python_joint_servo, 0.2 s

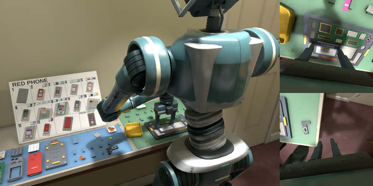R joints 85 79 -122 133 -118 64 37, 269 -307 81, 0 0 -100, 40 -92 0, 27. L joints 38 16 -78 110 41 -100 85, 285 1 41, 1 0 -100, 1 -100 0, 76. Torso joints 472. Base. Camera -518 461 656, 84 -34 -44, -37 -93 0
right.servo_j([1.477, 1.385, -2.132, 2.321, -2.065, 1.120, 0.641])
right.gripper.move(0.027)
left.servo_j([0.665, 0.279, -1.366, 1.928, 0.711, -1.753, 1.479])
left.gripper.move(0.076)
torso.move(0.472)
base.move(0.000, 0.000, 0.000)

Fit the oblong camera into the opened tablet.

left.servo_j([0.704, 0.335, -1.324, 1.924, 0.728, -1.739, 1.422])
left.gripper.move(0.110)
